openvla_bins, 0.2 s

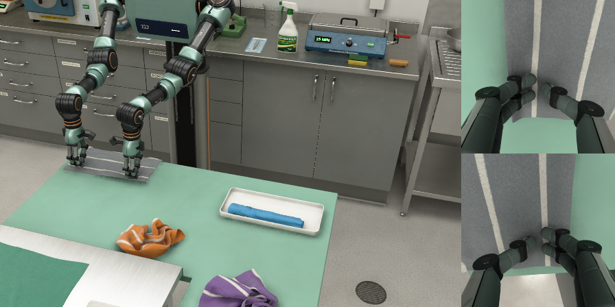R -554 28 1801, 2 86 50, -27 49 -83, 5, tips 0 -11 145, 12 11 147, -12 11 147. L -344 66 1748, -5 83 55, 27 -52 81, 5, tips 0 12 145, 12 -10 147, -12 -10 146. Base. Camera 1884, 1 -84 -55

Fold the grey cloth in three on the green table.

124 133 119 120 126 131 18 128 128 128 128 128 127 128 128 128 125 133 119 118 127 130 19 128 128 128 128 127 128 128 128 128 128 128 128
